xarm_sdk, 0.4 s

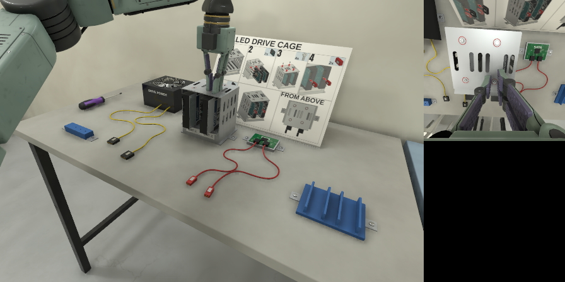R 795 -86 165, 0 0 -100, -6 -100 0, 12. Base. Camera 202 -330 368, 80 32 -51, 40 -92 4
arm.set_servo_cartesian([795.0, -86.3, 165.1, -179.7, 0.2, -3.2])
arm.set_gripper_position(85)
base.move(0.0, 0.0, 0.0)

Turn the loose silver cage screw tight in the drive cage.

arm.set_servo_cartesian([793.0, -80.6, 165.3, -180.0, 0.0, 48.4])
